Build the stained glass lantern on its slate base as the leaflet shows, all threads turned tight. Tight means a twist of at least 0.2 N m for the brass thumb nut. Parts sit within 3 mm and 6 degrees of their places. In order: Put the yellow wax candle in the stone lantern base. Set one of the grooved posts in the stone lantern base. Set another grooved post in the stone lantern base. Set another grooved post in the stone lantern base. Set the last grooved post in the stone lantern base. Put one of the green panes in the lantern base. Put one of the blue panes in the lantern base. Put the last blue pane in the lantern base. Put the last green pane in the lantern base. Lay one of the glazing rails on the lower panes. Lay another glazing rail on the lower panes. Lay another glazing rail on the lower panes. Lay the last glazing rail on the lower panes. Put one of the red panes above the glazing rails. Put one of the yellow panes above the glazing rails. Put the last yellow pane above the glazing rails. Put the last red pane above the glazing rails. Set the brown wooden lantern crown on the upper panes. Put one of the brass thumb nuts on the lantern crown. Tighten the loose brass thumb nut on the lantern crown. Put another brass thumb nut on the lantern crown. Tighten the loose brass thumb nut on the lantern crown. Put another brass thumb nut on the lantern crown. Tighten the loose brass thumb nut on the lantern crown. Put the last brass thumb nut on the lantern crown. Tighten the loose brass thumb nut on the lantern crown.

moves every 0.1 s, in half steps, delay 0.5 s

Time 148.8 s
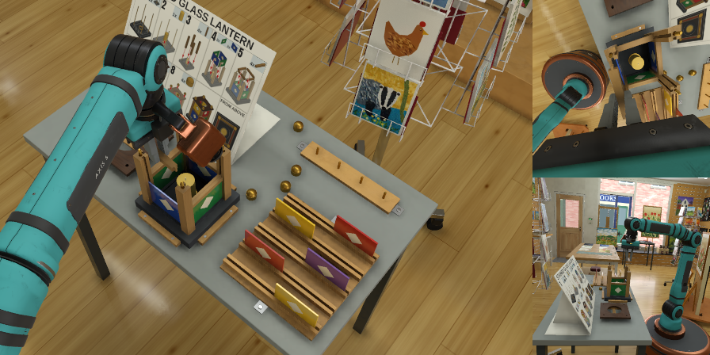C555 R458732420505600496565500576013

R500502498
R500508498
R500512498
R500512498
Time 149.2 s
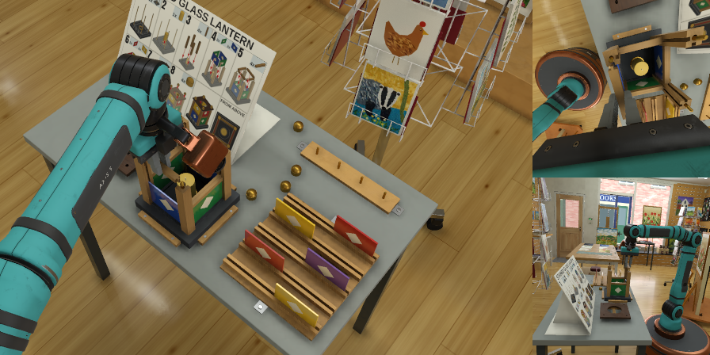C555 R459738420506600496564500577013

R500510498
R500508498
hold
hold
hold
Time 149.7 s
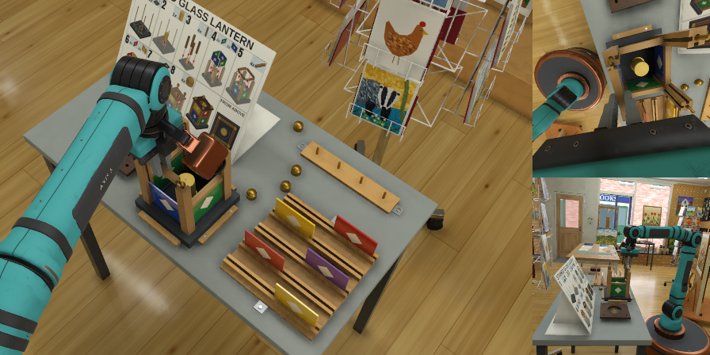C555 R459740420506600495564500577013

R497516497
R497538497
R500568498
R500584498
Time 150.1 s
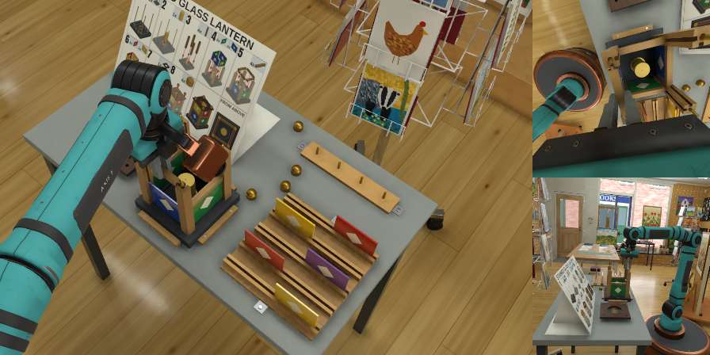C555 R459742420506600496564500577013

R500582498
R500564498
R500542498
R500528498
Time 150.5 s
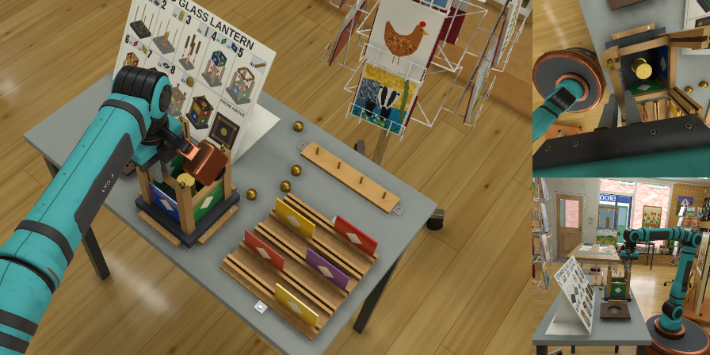C555 R458748420506600496564500577013

hold
R500504498
hold
hold
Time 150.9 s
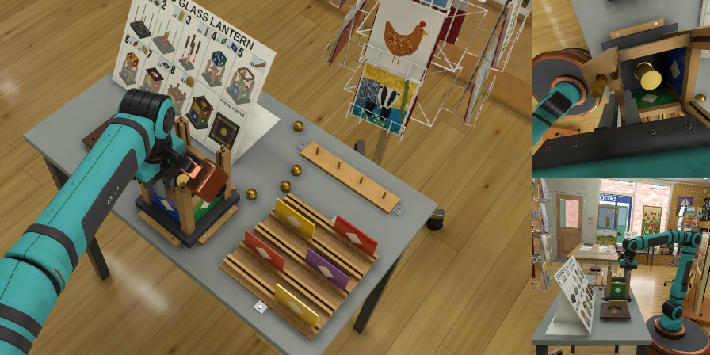C555 R459761420505600495564500577013

R500500498500500500512
hold
hold
hold
hold
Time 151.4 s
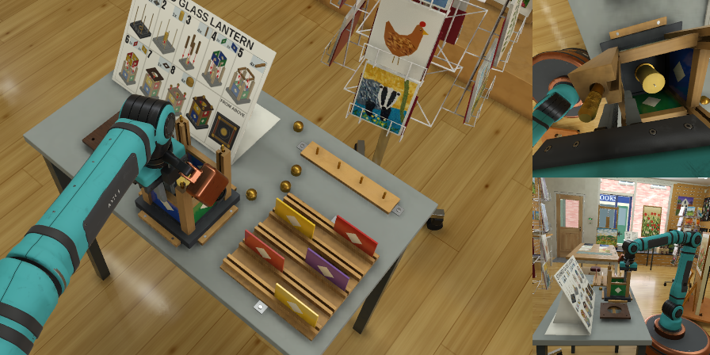C555 R459763420506600496564500577013

hold
R500476498
R500450498
R500412498502500501500
R500384498
R504364491
R511366479500500502503
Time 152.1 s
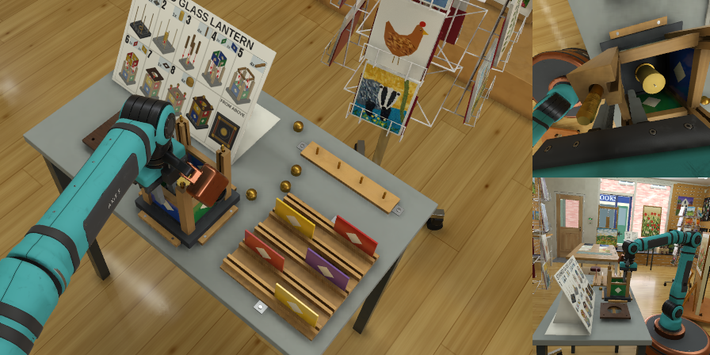C555 R459763420506600495564500577025

R532404445
R556450412501500504500
R581494393
R596516398502500501500
